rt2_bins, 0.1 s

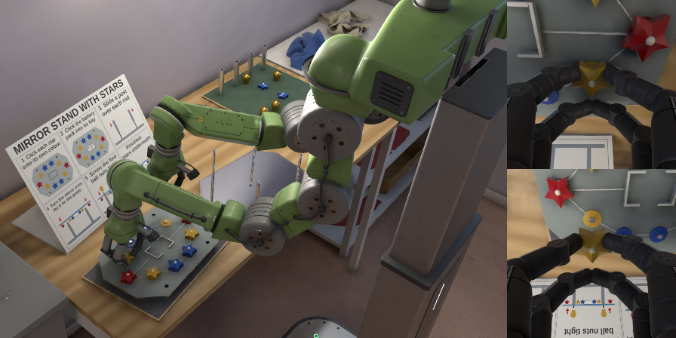R 487 222 131, 10 2 -99, -14 99 0, 15, tips 19 -15 145, 18 17 146, -18 5 141, -18 -5 142. L 468 378 54, 12 3 -99, -14 99 2, 15, tips 19 16 146, 18 -15 145, -18 -4 142, -18 6 142. Base. Camera -329 1022 1172, 44 -63 -64, -78 -62 8

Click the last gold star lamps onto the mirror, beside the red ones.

0 128 128 128 128 128 128 254 128 128 128 128 128 128 128 128 128 128 128 128 128 128 129 128 128 128 255 129 133 132 128 121 134 128 124 132 128 133 132 128 128 128
